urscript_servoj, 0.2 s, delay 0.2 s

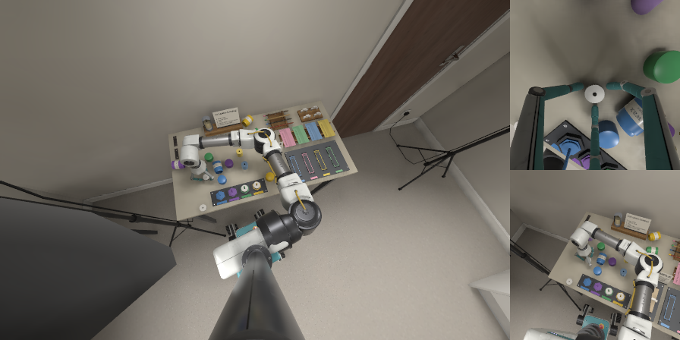R joints 78 11 -87 82 -103 89 -27, 486 104 13, -1 0 -100, 14 -99 0, 53, tips 0 -33 199, 28 16 200, -29 16 199. Torso joints 377. Camera 49 -27 1017, 32 -15 -93, -42 -91 0
servoj([1.3615, 0.1871, -1.5126, 1.4302, -1.7985, 1.5531, -0.4712])
rq_move(177)
set_thumb([0.000, -0.033, 0.199])
set_index([0.028, 0.016, 0.200])
set_middle([-0.029, 0.016, 0.199])
set_torso([0.377])

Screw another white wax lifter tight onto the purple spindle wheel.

rq_move(196)
set_thumb([0.000, -0.026, 0.199])
set_index([0.022, 0.012, 0.200])
set_middle([-0.023, 0.014, 0.199])
